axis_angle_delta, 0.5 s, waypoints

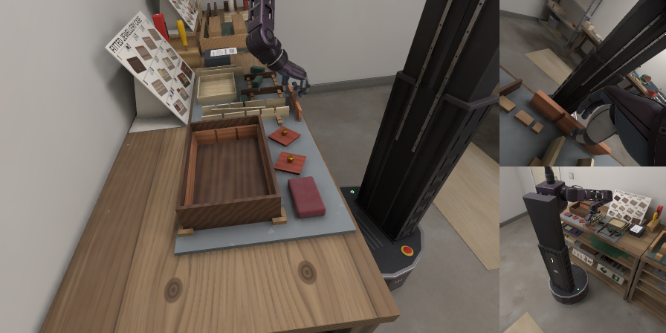R 313 -169 924, -4 1 -100, -96 27 4, 24, tips 12 21 104, 20 58 105, 5 57 105, -8 34 55, -18 33 50. Base. Camera 692 500 1319, -22 -70 -68, -93 36 -7

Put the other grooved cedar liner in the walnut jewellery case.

position: 0.0 0.0 -1.1; rotation: 0.09 -0.99 0.05 0.1; gripper: 1.0; thumb: 0.0 0.7 0.0; index: 0.0 -0.7 0.0; middle: 0.0 -0.9 0.0; ring: 0.0 0.0 0.0; little: 0.0 0.0 0.0
base: 0.0 0.0 0.0
